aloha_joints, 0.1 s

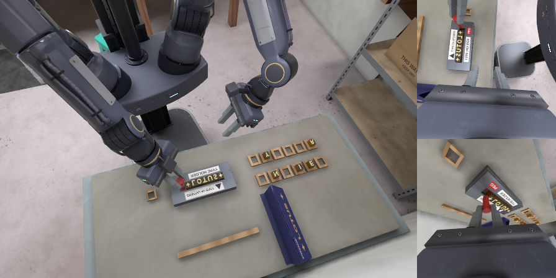R joints -24 37 -15 113 22 9 131, 502 -63 104, 39 31 -87, -62 79 0, 20. L joints -20 32 -28 102 30 60 56, 437 122 158, -11 -52 -85, -98 21 0, 36. Torso joints 516. Base. Camera 726 -86 723, -43 23 -88, 47 88 0
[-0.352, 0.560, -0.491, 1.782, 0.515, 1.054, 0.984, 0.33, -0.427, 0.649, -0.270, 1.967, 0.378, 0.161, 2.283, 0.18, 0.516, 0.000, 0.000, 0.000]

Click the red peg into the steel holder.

[-0.352, 0.561, -0.491, 1.781, 0.515, 1.054, 0.985, 0.33, -0.412, 0.660, -0.256, 1.969, 0.380, 0.147, 2.276, 0.00, 0.516, 0.000, 0.000, 0.000]
